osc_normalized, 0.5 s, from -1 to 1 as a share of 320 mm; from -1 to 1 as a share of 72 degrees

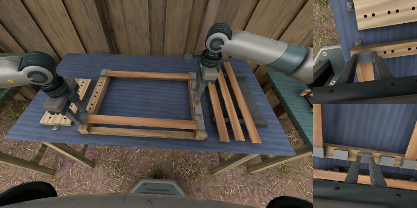R 560 -166 88, 0 0 -100, 100 0 0, 25. L 411 337 70, 0 0 -100, 100 0 0, 44. Base. Head 3 54. Camera 128 5 576, 59 3 -81, 5 -100 0

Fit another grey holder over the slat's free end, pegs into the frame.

[-0.002, -0.001, 0.001, 0.000, 0.000, 0.000, 0.62, -0.003, -0.004, -0.081, 0.000, 0.000, 0.000, 0.47, 0.000, 0.001, 0.000, 0.000, 0.000]
